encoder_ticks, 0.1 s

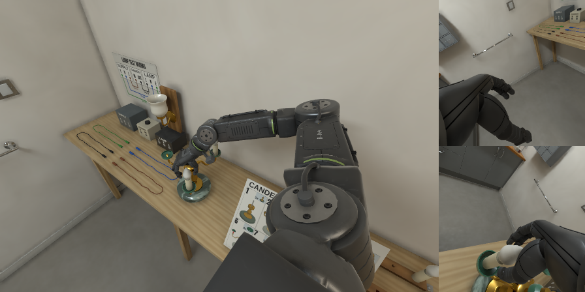R joints 61 80 -81 103 96 -39 -28, 469 -355 1062, -2 -4 -100, 74 67 -4, 39, tips 12 14 104, 20 65 106, 5 65 105, -8 34 52, -18 33 47. L joints 3 96 -31 132 45 -31 71, 402 301 1098, 0 -27 -96, -100 -1 0, 65, tips 13 -1 104, 20 -78 106, 5 -78 105, -8 -34 55, -18 -33 50. Torso joints 916. Base. Head -53 41. Camera 103 -67 1594, 46 -60 -66, -79 -61 0
2739,2956,1124,3215,3136,1603,1731,39,12,14,104,20,65,106,5,65,105,-8,34,52,-18,33,47,2082,3142,1690,3545,2559,1696,2851,65,13,-1,104,20,-78,106,5,-78,105,-8,-34,55,-18,-33,50,916,0,0,2048,1449,2518

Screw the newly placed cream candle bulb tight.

2736,2879,1172,3062,3375,1393,1241,38,12,13,104,20,64,106,5,65,105,-8,34,53,-18,33,47,2082,3142,1690,3545,2559,1696,2851,65,13,-1,105,20,-77,105,5,-78,105,-9,-34,55,-17,-33,50,916,0,0,2048,1450,2518
